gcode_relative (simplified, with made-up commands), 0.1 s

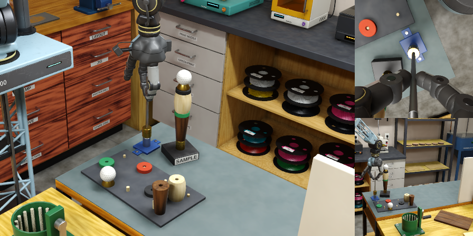R 594 149 1073, 0 0 -100, -87 50 0, 2, tips 0 -14 175, 30 110 169, 0 11 178, -30 112 167. Base. Camera 1508 -875 1760, -54 69 -49, 77 63 4

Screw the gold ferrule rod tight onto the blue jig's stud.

G91 G1 X0.4 Y-0.2 Z0.0 A0.0 B0.0 C-8.4 S0.0
M100 (index) 0.0 -1.8 0.8
M100 (ring) 0.0 -2.1 1.6
